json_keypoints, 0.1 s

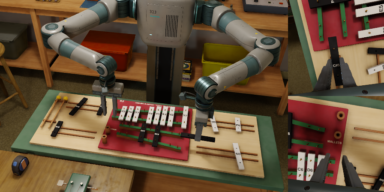R 604 -177 912, 0 0 -100, 0 -100 0, 35. L 680 229 917, 0 0 -100, -100 3 0, 21. Base. Camera 1650 160 1909, -76 -13 -64, -18 98 1
{"right": {"points": [603.5, -177.4, 1031.5, 604.0, -149.5, 911.6, 604.0, -204.9, 911.5]}, "left": {"points": [680.0, 229.6, 1036.7, 659.5, 230.0, 916.6, 700.9, 228.6, 916.7]}, "base": [0.0, 0.0, 0.000]}

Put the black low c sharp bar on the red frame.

{"right": {"points": [625.7, -247.6, 1032.5, 626.4, -220.4, 912.4, 626.4, -275.7, 912.6]}, "left": {"points": [677.7, 203.7, 1037.7, 668.8, 197.8, 917.7, 686.8, 207.3, 917.6]}, "base": [-0.1, 0.2, 0.000]}
